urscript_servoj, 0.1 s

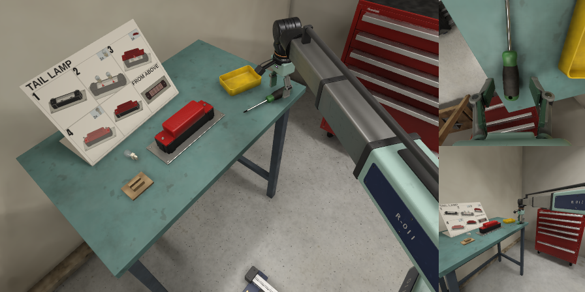R joints 36 88 179 179 0 -87 72, 714 -480 37, 0 0 -100, 95 -30 0, 64. Torso joints 667. Base. Camera 298 238 733, 46 -43 -78, -74 -67 -7
servoj([0.6266, 1.5315, 0.179, 0.179, 0.0001, -1.5271, 1.2536])
rq_move(86)
set_torso([0.667])
set_base([0.000, 0.000, 0.0000])

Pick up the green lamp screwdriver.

servoj([0.6277, 1.5075, 0.179, 0.179, 0.0004, -1.5026, 1.2522])
set_base([0.000, 0.000, 0.0001])
